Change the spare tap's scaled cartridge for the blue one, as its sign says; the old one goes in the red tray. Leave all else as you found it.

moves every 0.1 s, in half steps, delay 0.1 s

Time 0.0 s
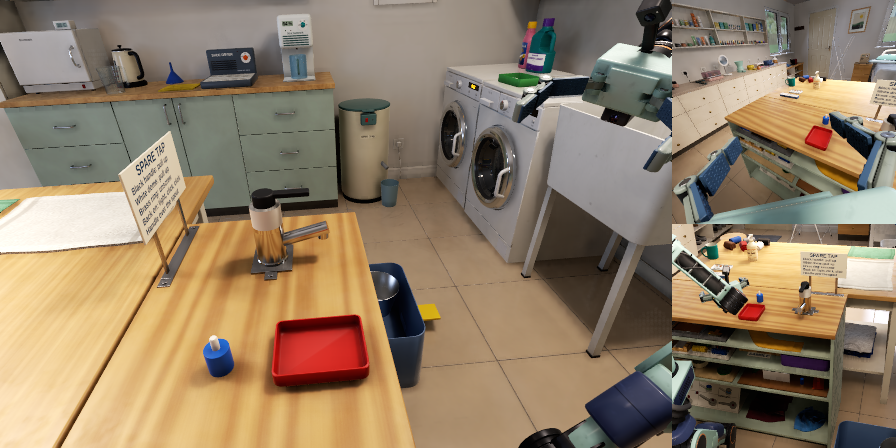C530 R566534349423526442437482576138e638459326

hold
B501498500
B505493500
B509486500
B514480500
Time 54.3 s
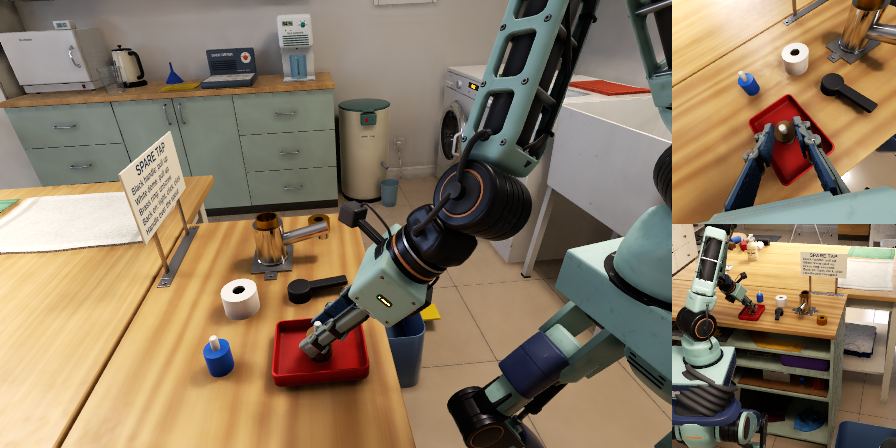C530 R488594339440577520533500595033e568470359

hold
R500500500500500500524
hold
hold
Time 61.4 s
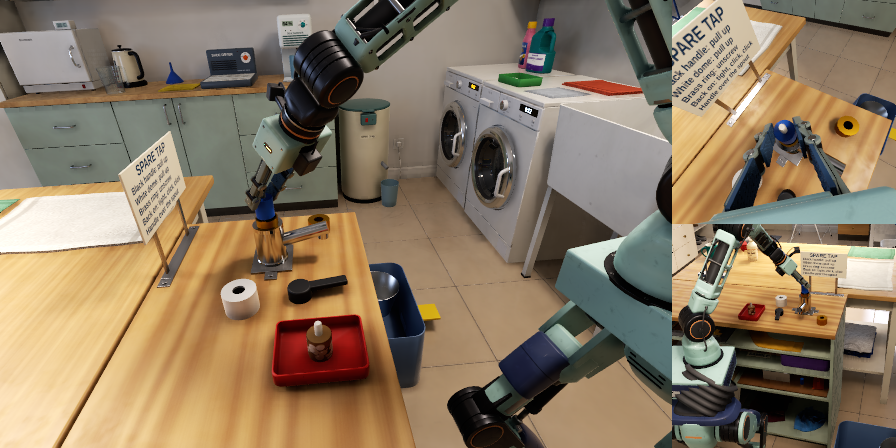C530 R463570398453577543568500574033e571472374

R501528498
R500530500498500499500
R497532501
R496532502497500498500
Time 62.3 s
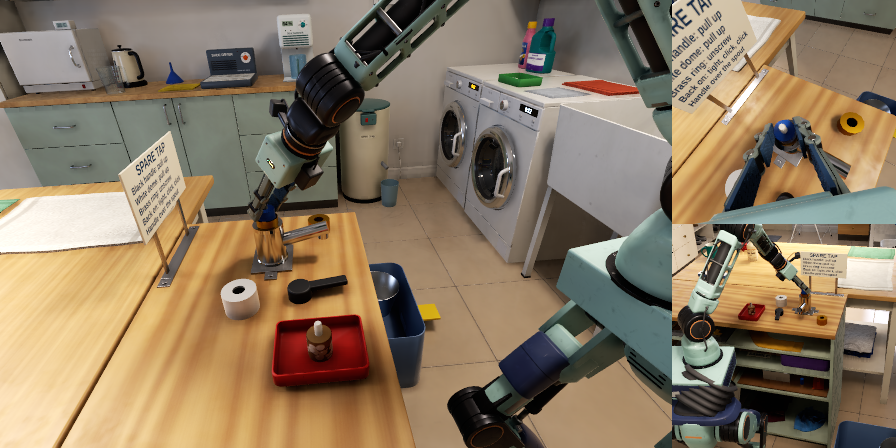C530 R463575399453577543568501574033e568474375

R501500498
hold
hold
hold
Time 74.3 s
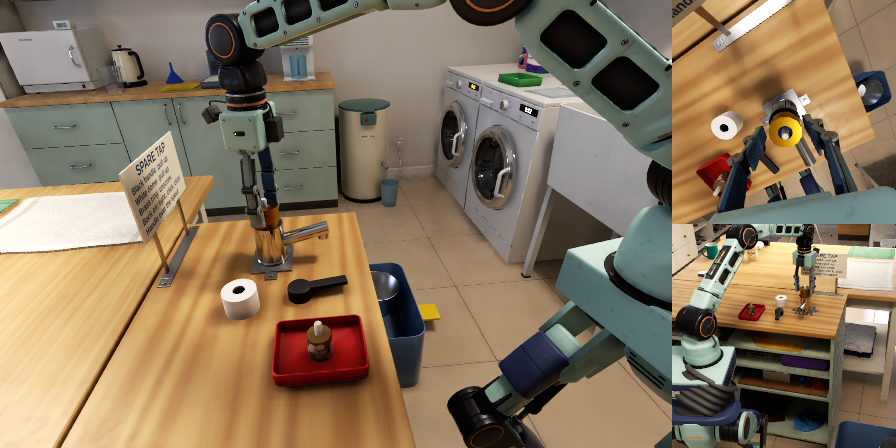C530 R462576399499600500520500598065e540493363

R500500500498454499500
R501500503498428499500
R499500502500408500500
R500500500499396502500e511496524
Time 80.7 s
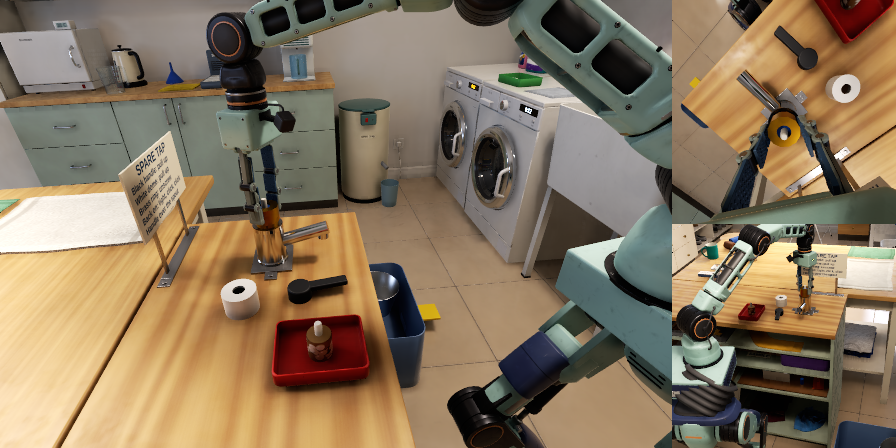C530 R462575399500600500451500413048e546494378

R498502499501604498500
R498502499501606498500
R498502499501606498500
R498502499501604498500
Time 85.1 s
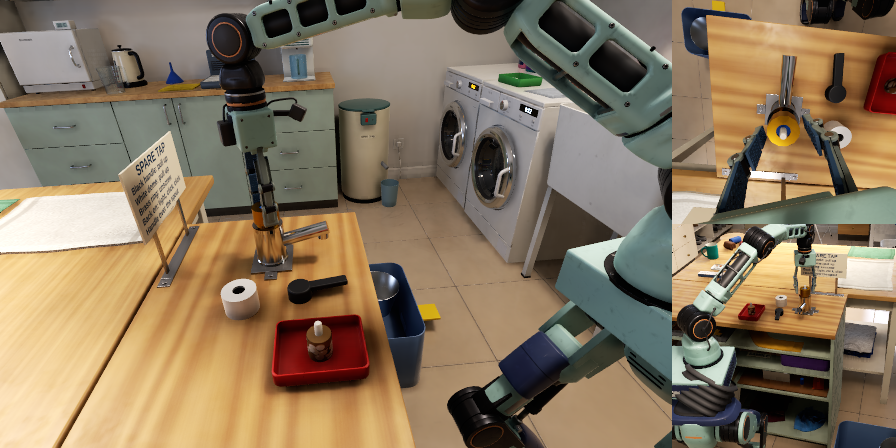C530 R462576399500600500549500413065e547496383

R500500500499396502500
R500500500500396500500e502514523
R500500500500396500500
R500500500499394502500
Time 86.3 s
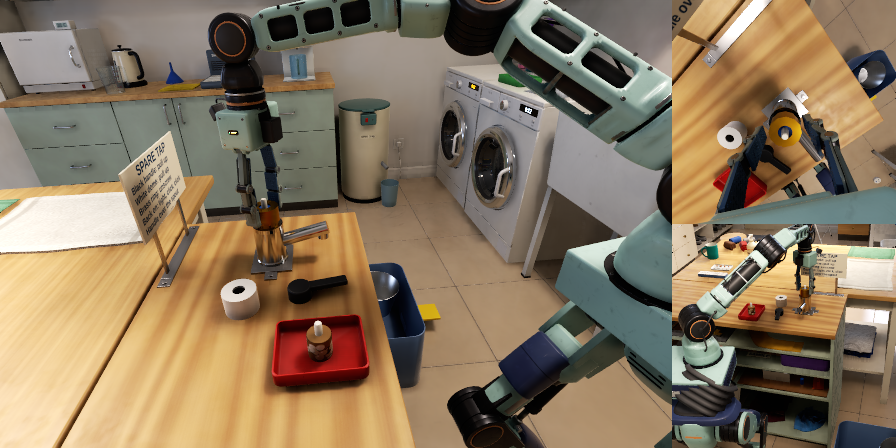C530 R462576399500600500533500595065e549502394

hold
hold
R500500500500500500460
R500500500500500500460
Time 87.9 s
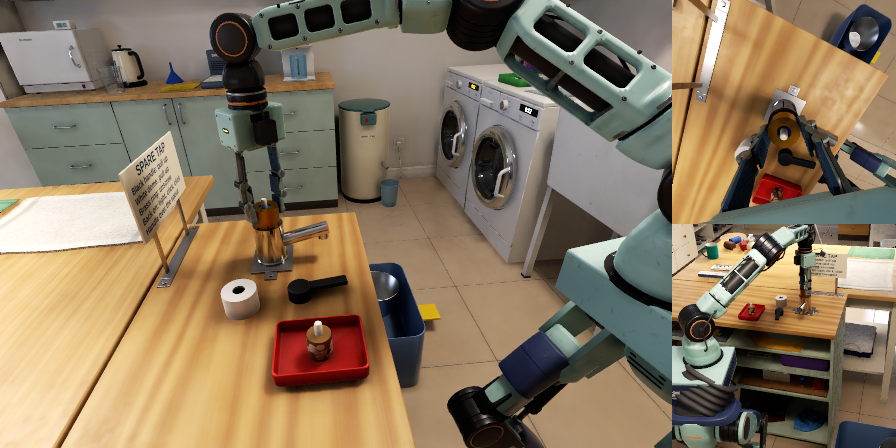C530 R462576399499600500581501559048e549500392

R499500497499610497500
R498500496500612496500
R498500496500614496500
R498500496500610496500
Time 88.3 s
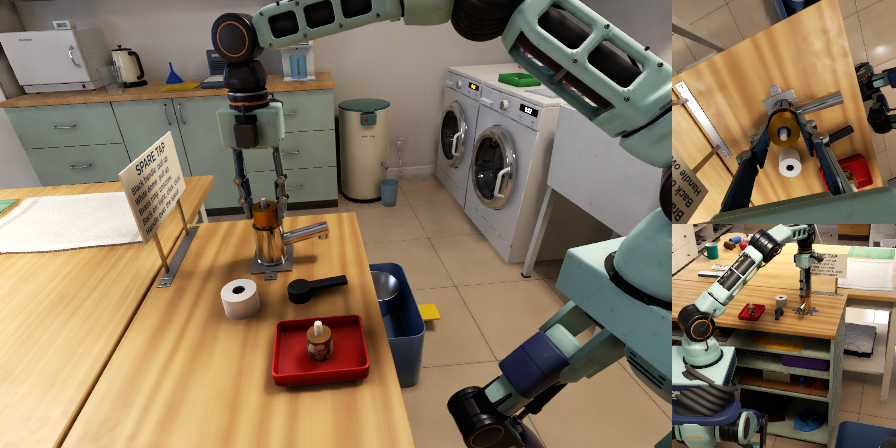C530 R462576399498600500595501470048e549496387

R498500496500610496500e487500482
R497500498500612496500
R497500498498612496500
R497500498498612496500
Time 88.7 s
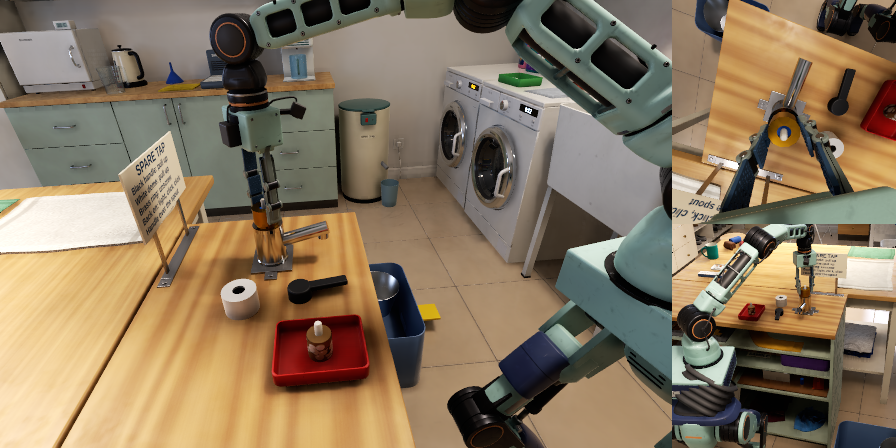C530 R462576399499600501551501414048e548495384

R497502498498612499500
R497502498498612499500
R497502498498612499500
R498502499500612500500
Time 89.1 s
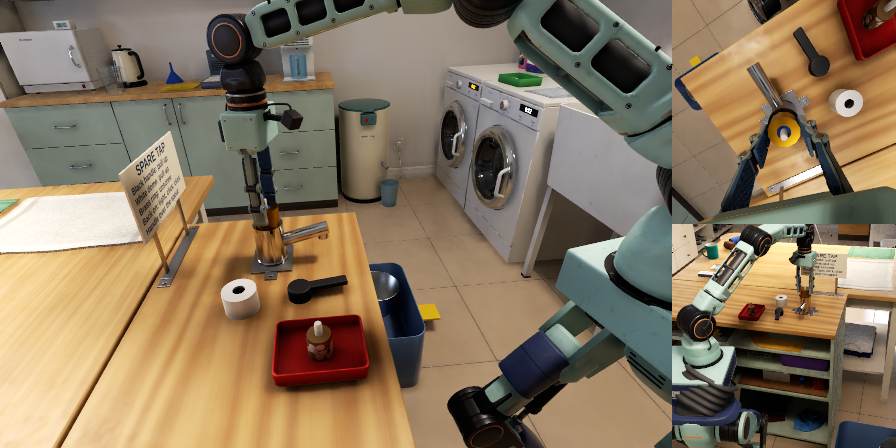C530 R462576399500600500472500404048e546494379

R497502501500614500500e494498487
R497502501501612498500
R497502501501610498500
R497502501503612499500
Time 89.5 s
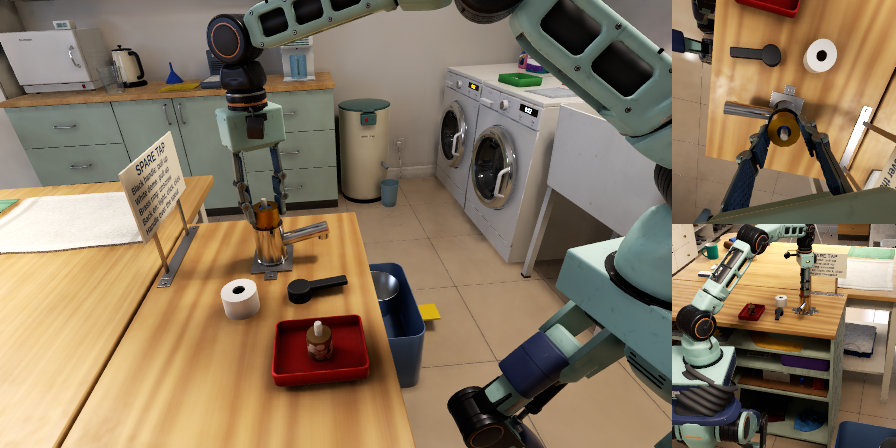C530 R462576399500600499410499457048e544494375

R497502501504612498500
R497502501502612497500
R497502501502610497500
R497502501502610497500e489506484
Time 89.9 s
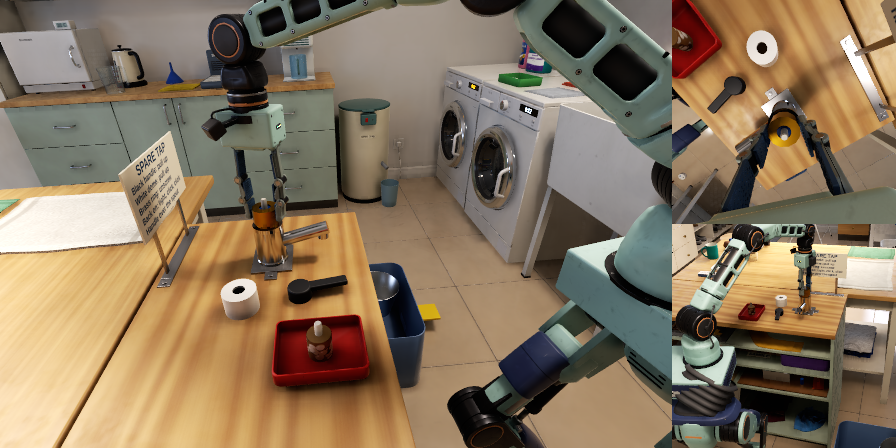C530 R462576399498600499412499547048e543492369

R497502501500612496500
R499502502500612496500
R500502500499608497500
R500502500501586498500
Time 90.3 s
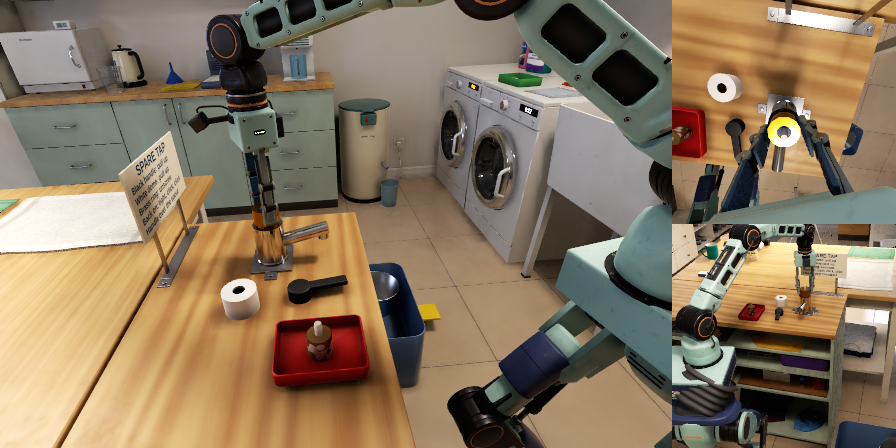C530 R462576399499600500466500594048e542493367

R500502500501566498500
R500502500501556498500
R500502500501552498500e489508481
R500504500501546498500e475518453
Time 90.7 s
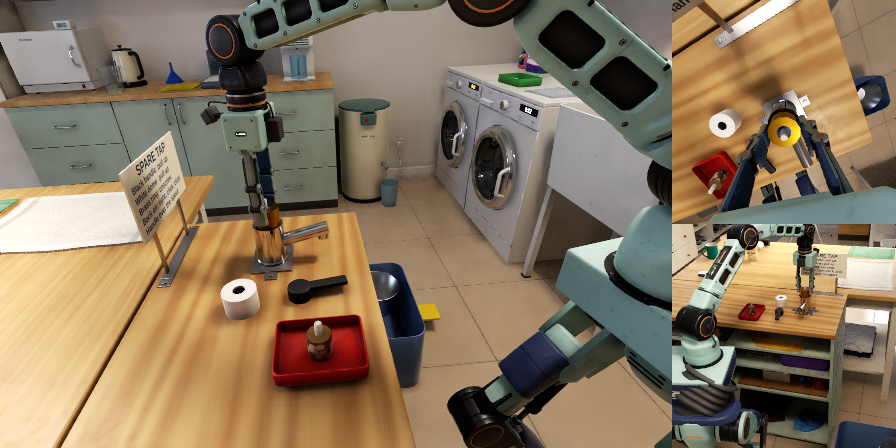C530 R462576399499600499520501598048e540494364

R502504501501540498500e463532431
R502504501502536497500e457548423
R498502499504528498500e465544437
R497500501503518499500
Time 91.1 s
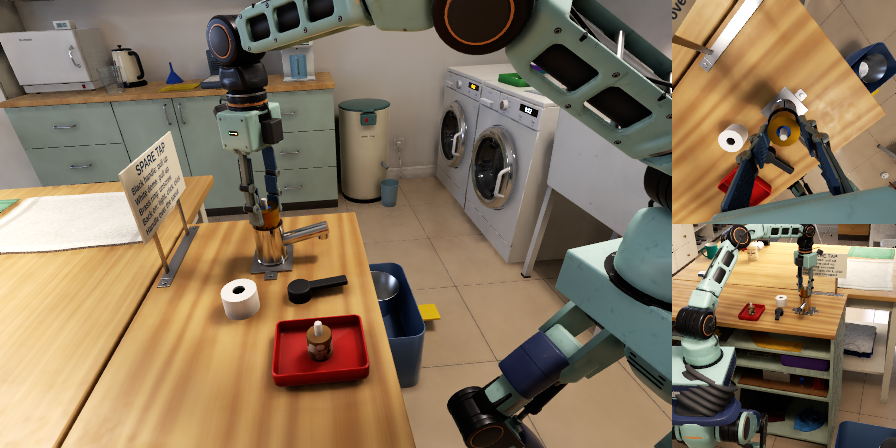C530 R462576399499600498547502588049e534499352

R497500501503510499500
hold
hold
R497500501502504501523
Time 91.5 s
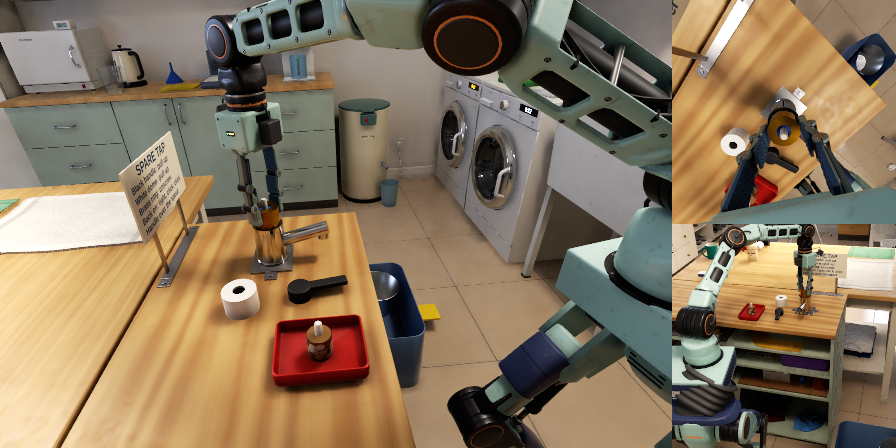C530 R462576399500600499552501585048e532502348

hold
hold
hold
hold
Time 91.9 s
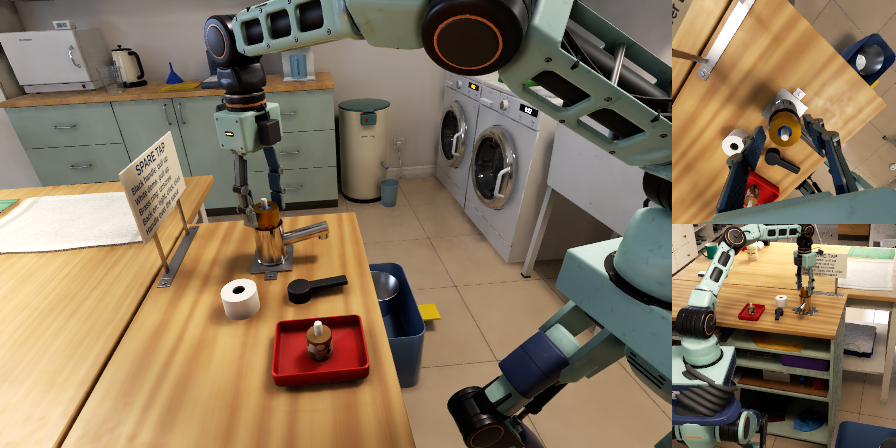C530 R461576399499600500553501585072e532502348

hold
R501484498500498500500
R502452494501496503500
R502434482501490510500
R503438466503480518500
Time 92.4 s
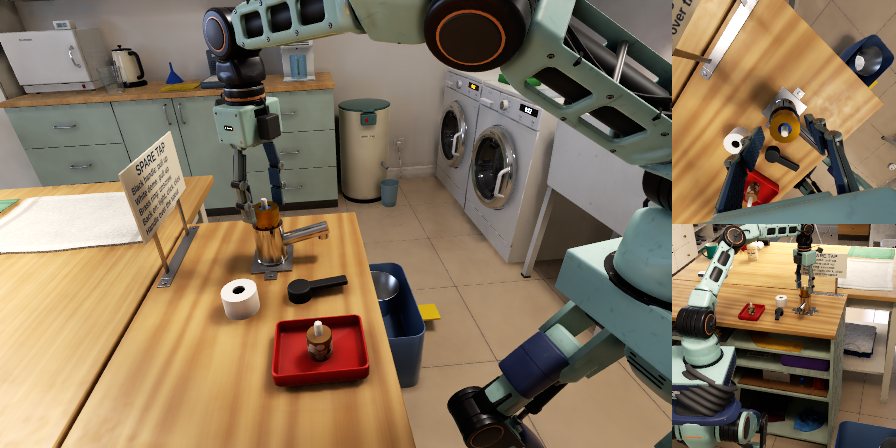C530 R462569398498600500552501585072e535497346

R504456453504472524514
R506474449504470524500
R508486450504472524500e563442457
R507494452503472525500e564448467
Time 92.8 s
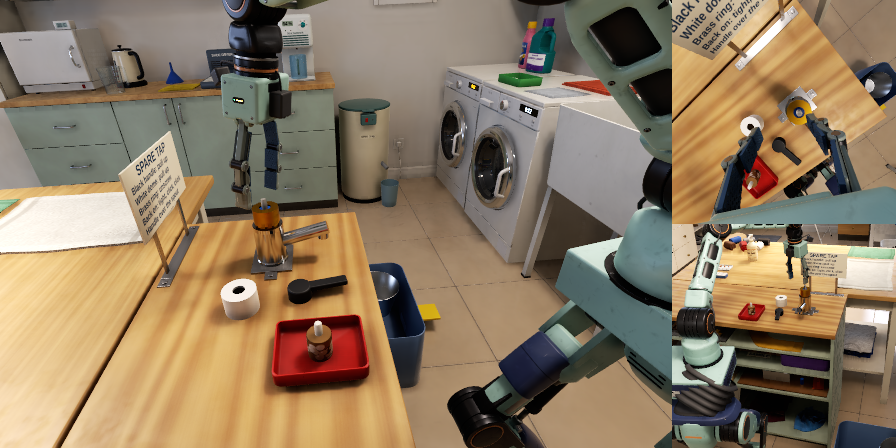C530 R463561389481598500533506594086e548483336

R507498452504470527500
R507502452504472524500
R505508451504472524500
R506514454503472525500
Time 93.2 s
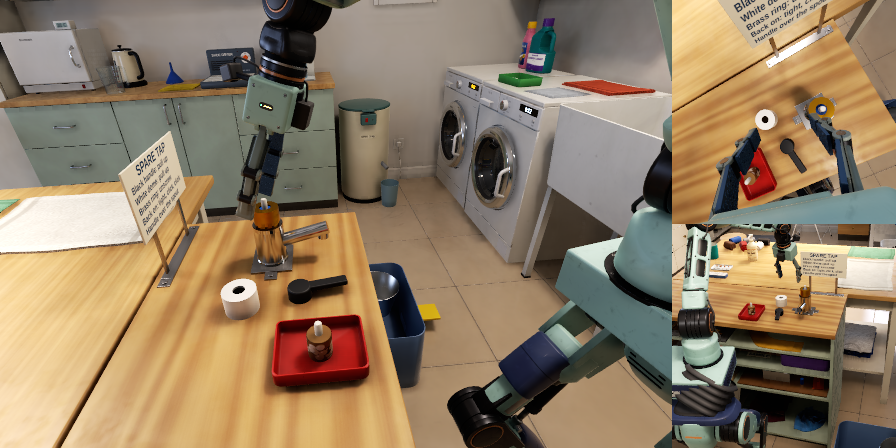C530 R464562378462593497511507599086e562473333

R505524458503470525500
R505538463503470525500
R503558473502472523500
R501580484500476522500
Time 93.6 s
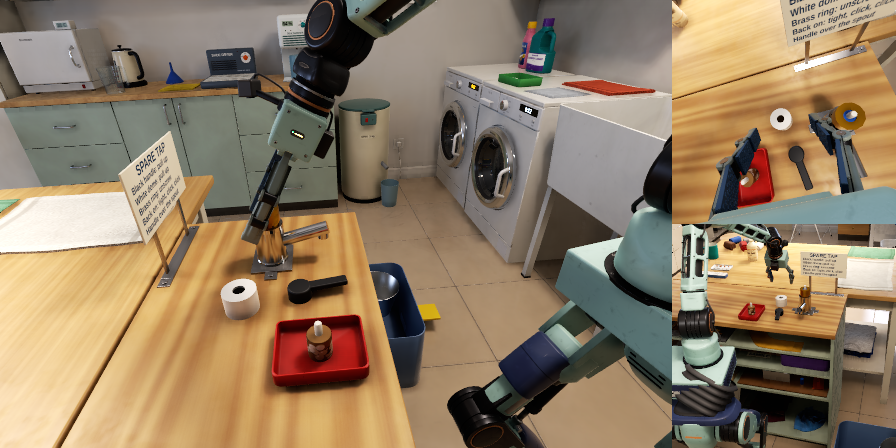C530 R465568369446584490488504599086e568468339

R502584494501480517500
R503566499501486513500
R502538501500492507500
R500516500
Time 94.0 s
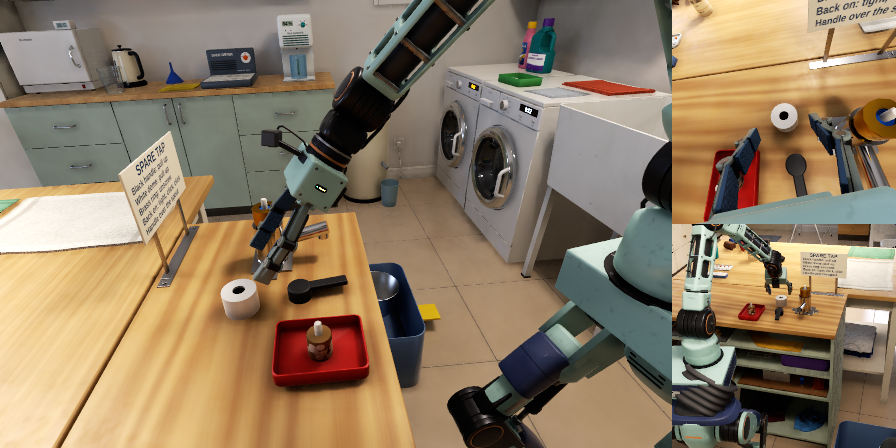C530 R465584368439577484476501597086e563471346

hold
hold
hold
hold
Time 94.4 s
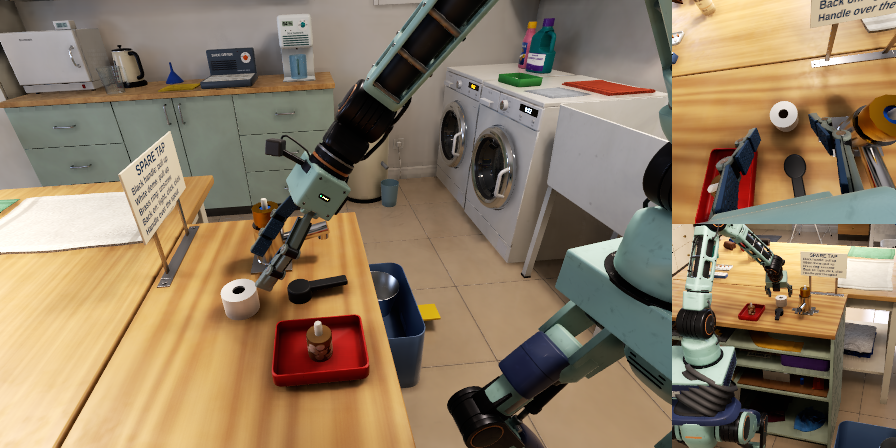C530 R465585368439577484475501597086e562472346

R484518495
R470536491
R464544489
R467536493e460530491
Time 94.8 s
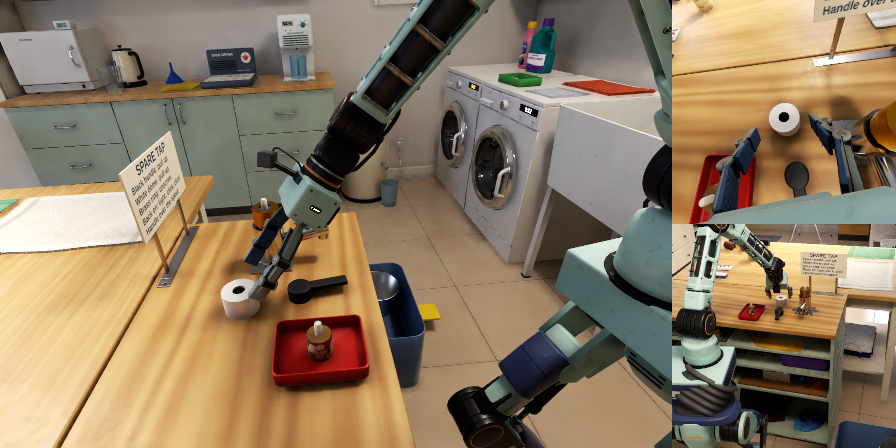C530 R461590367439577483475501597086e558474346

R474530493
R480524494
R483518496
R486518496
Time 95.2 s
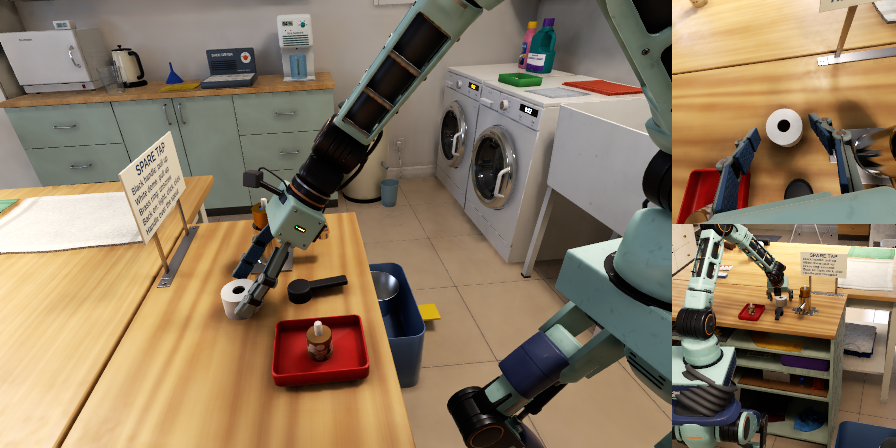C530 R455596366439577484475501597086e551480345

R492512497
hold
hold
R500500500500500500460
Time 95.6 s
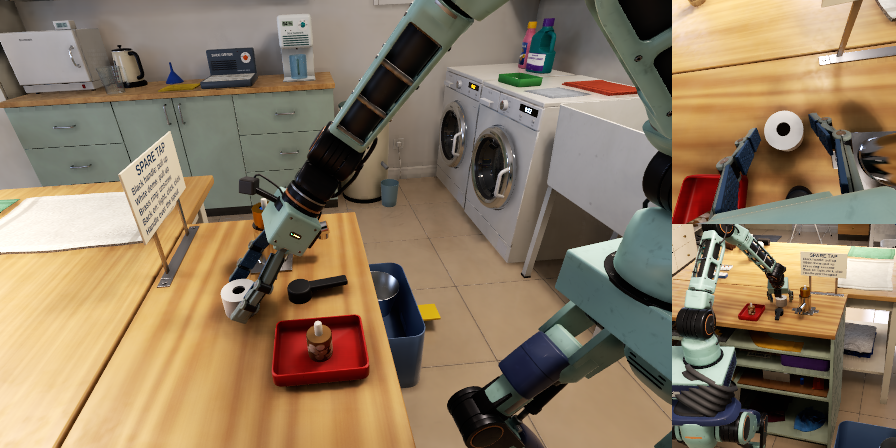C530 R454598365439577484475501597086e549482345

R500500500500500500460
R500500500500500500460
R500500500500500500460
R500500500500500500460
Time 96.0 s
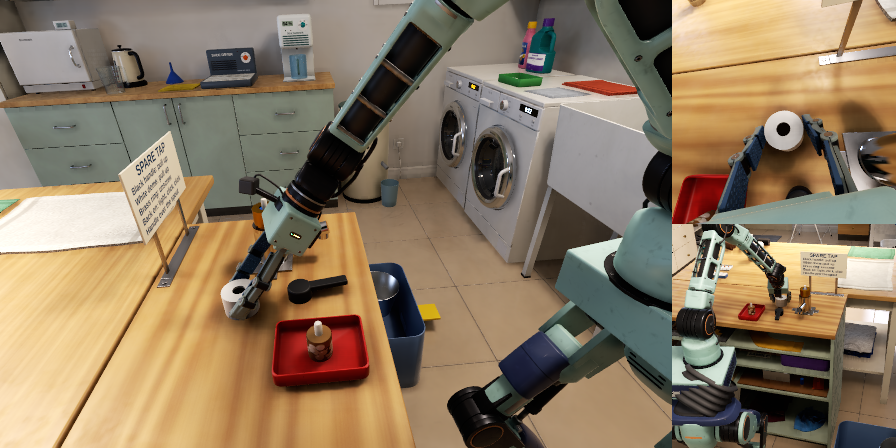C530 R454598365439577484475501597058e549482345

R500500500500500500490
R500500500500500500490
R500500500500500500490
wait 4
R500472500
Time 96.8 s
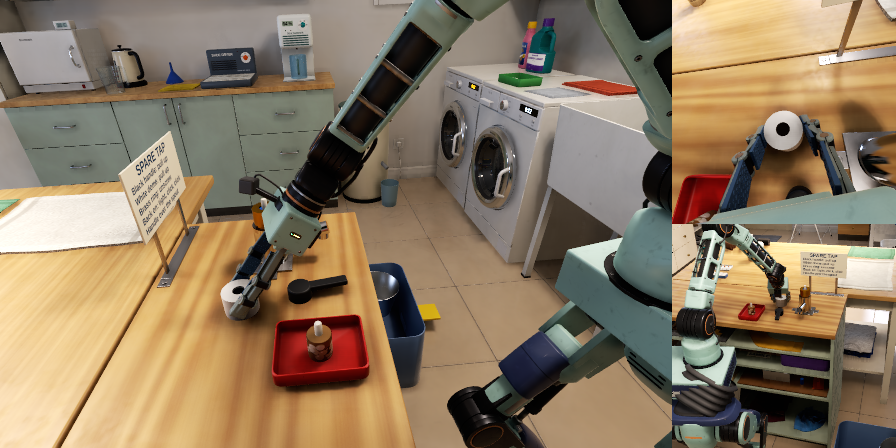C530 R454598365439577484475501597057e549482345

R500442500
R500418500500502500500
R497408501500504500500
R500402504500506500500
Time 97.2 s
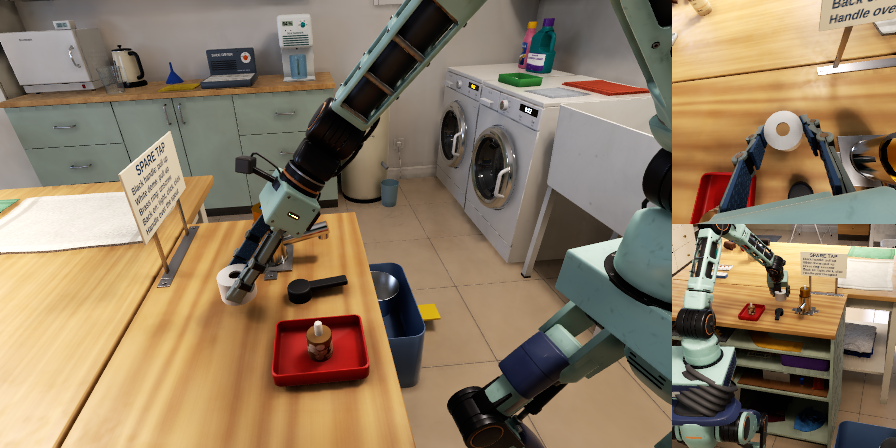C530 R454587365438577484476501597057e555477344

R501404513503506499500
R506416535502508501500
R514432559500512500500
R520460580498514499500
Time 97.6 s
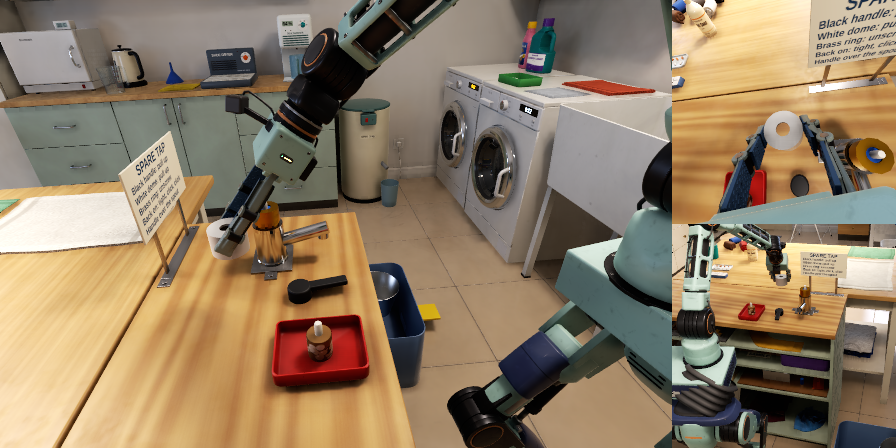C530 R455567369438577488481500598057e565470341

R523482591500514500500
R524496596500514500500
R524500592500514500500
R518508571500512500500
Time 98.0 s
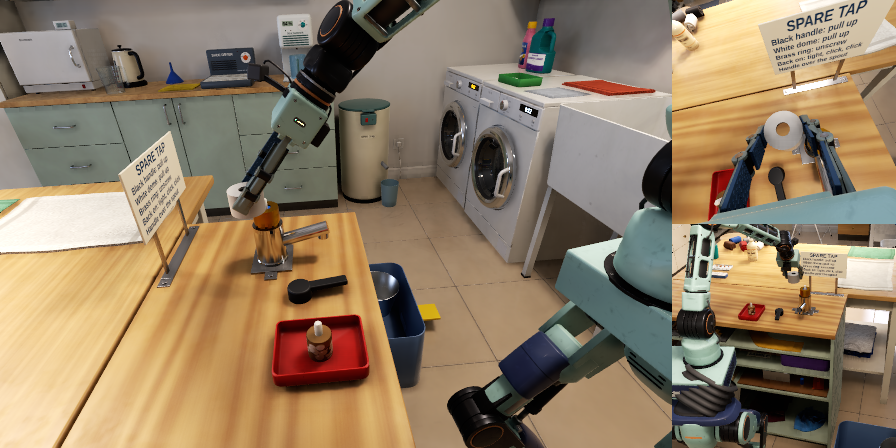C530 R460561387437577494491501600057e567469345

R513516551502508501500
R506526528
R503528509500502500500
R500518500
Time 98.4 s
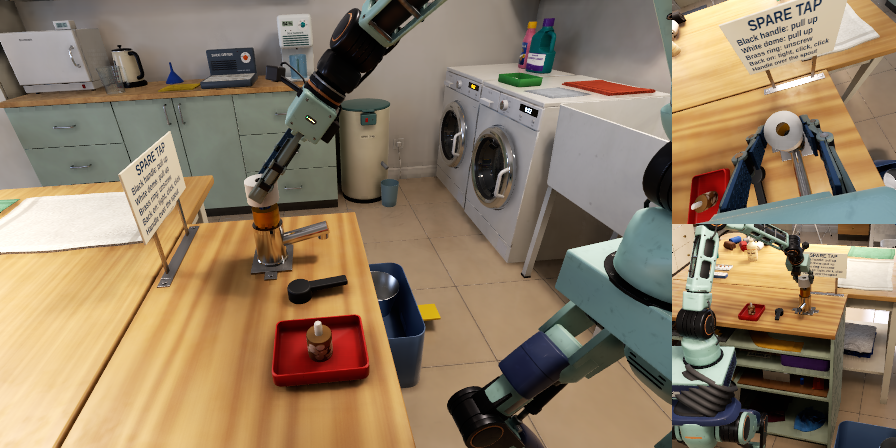C530 R463564399436577498496500600057e565470349

hold
hold
R500500500
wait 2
R499510502
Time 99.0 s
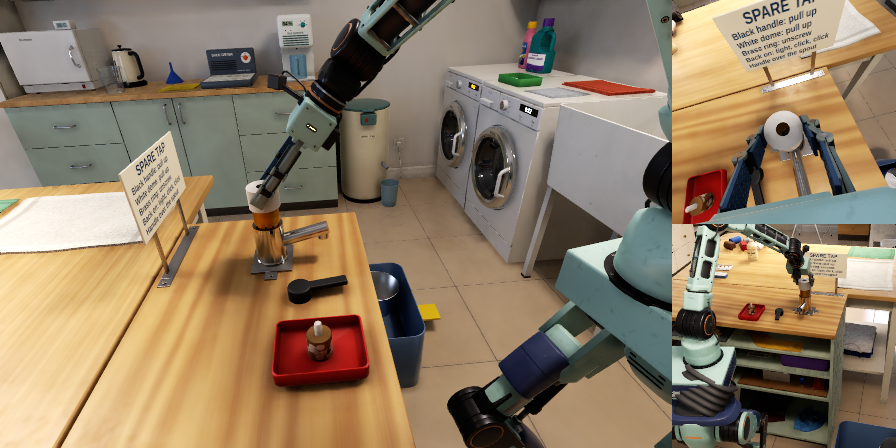C530 R463566399436577498497500600057e564471349

R497518501
R497524501
R499524502
R500524500
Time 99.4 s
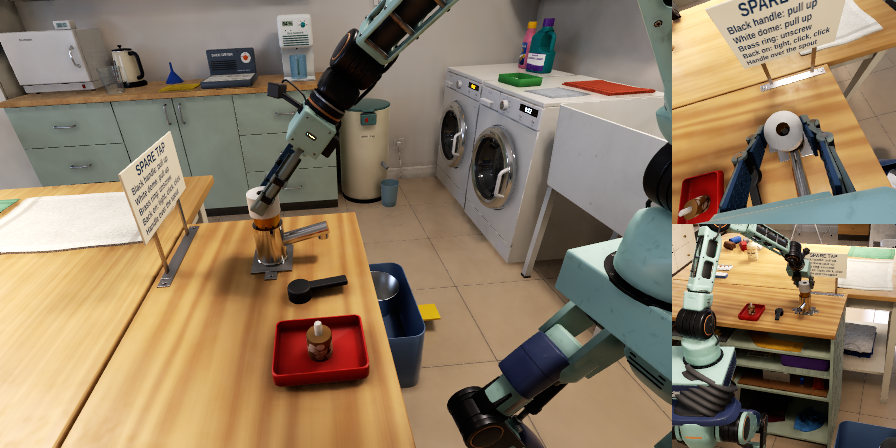C530 R463570399436577498497500600057e562472350

R501524498e485508497
R500524500e485508497
R500524500
R498524499499500497500
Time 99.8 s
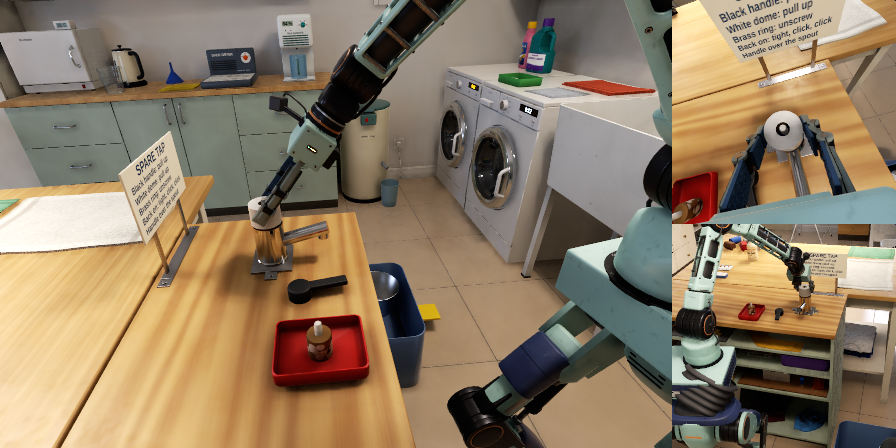C530 R463576400436577498497500600057e559474350

R494528498
R492538497500500496500
R491546496
R491548496
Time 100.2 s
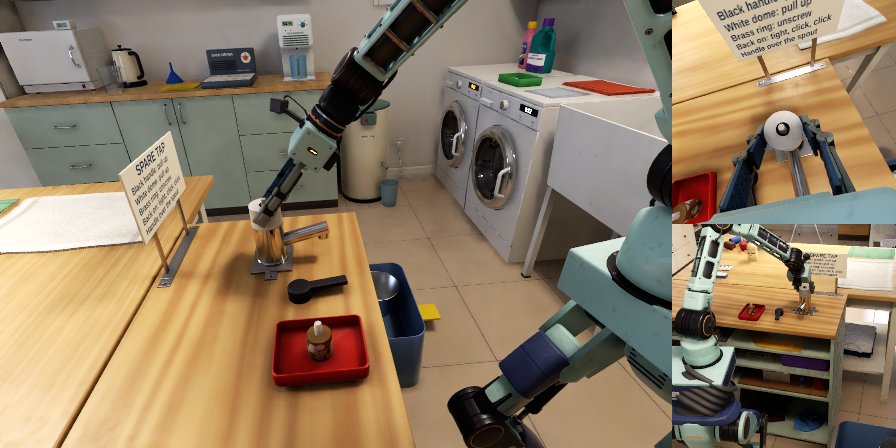C530 R463576400436577498497501600057e558475351

R489546498
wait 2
R492534497
R494524498500500496500
R498510499501500498500
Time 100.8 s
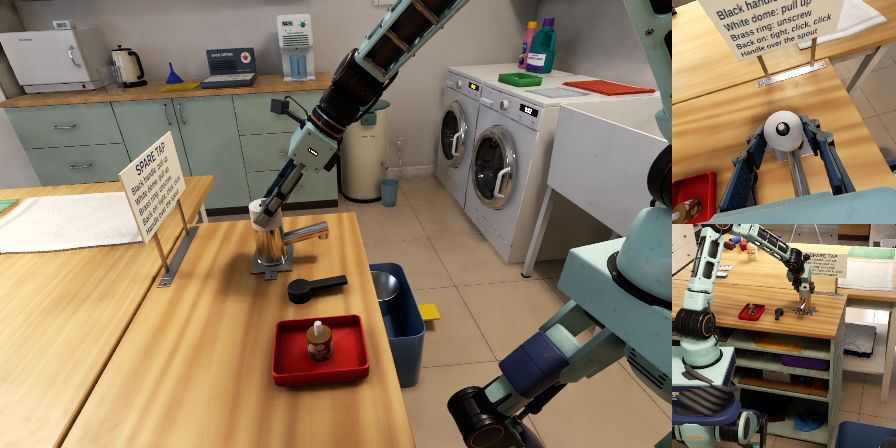C530 R463576400436577498497501600057e558475351

R501498498
R501496498500500500500
hold
hold
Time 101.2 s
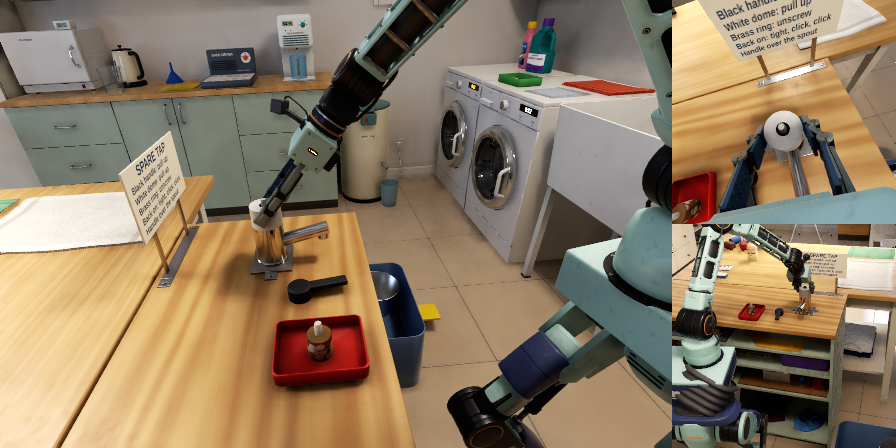C530 R463576400436577498498501600057e559474351

R501496498500500500523
hold
hold
hold
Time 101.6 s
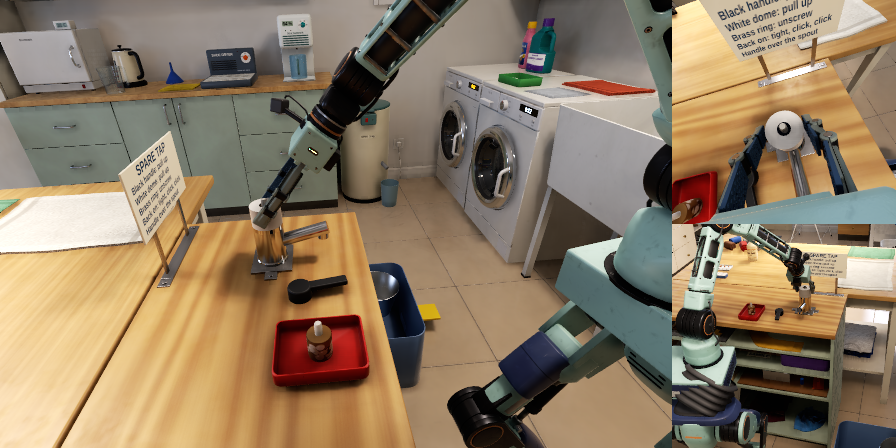C530 R463576399436577498497501600069e559474351

hold
hold
R500494500
R503470499
R507444493500498500500
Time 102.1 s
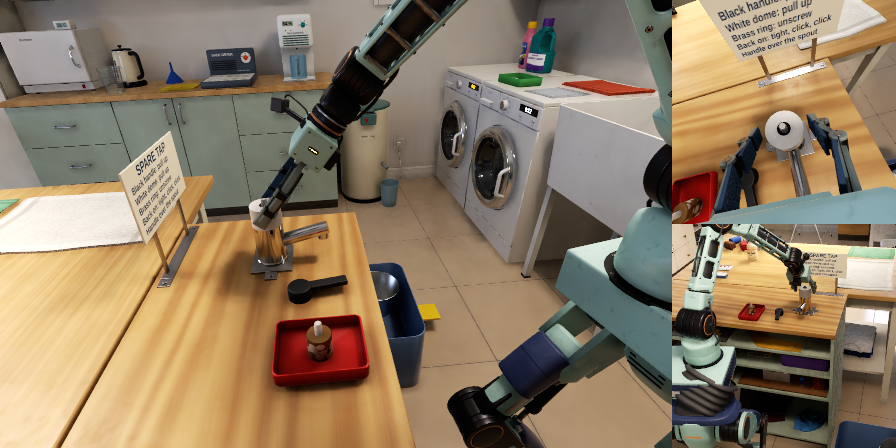C530 R463574399436577498498501600080e561473350

R523434475501496498500
R544438457502494497490
R562458440500492496500
R570484431500490496500
